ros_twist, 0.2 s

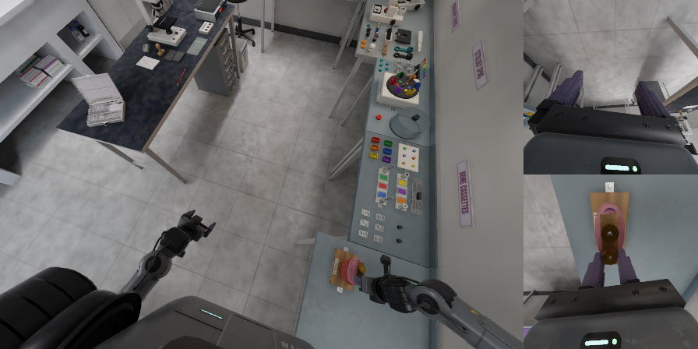R 214 -387 183, 0 0 -100, 17 -99 0, 27. L 230 291 183, 44 5 -90, 19 97 15, 94. Base. Camera 213 18 984, 34 11 -93, 32 -95 0

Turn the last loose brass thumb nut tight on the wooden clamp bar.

right_twist: {linear: {x: 0.000, y: 0.000, z: 0.000}, angular: {x: 0.00, y: 0.00, z: 0.10}}
right_gripper: {position: 0.000}
left_twist: {linear: {x: 0.000, y: 0.000, z: 0.000}, angular: {x: 0.00, y: 0.00, z: 0.00}}
left_gripper: {position: 0.094}
cmd_vel: {linear: {x: 0.000, y: 0.000}, angular: {z: 0.00}}
